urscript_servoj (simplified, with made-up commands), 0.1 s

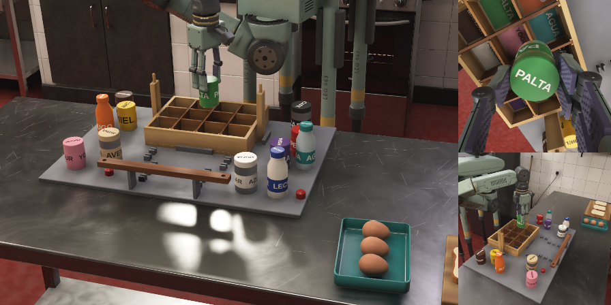R joints 70 117 -57 119 -50 102 -18, 550 11 1062, 1 -1 -100, 98 -18 1, 49. Torso joints 613. Base. Camera 1924 971 1738, -74 -49 -47, -54 84 -3
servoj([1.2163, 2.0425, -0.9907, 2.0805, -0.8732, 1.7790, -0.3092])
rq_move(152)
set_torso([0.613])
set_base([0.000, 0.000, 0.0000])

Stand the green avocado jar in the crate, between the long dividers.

servoj([1.1366, 2.0410, -0.9375, 2.1377, -0.8257, 1.7710, 0.0015])
rq_move(172)
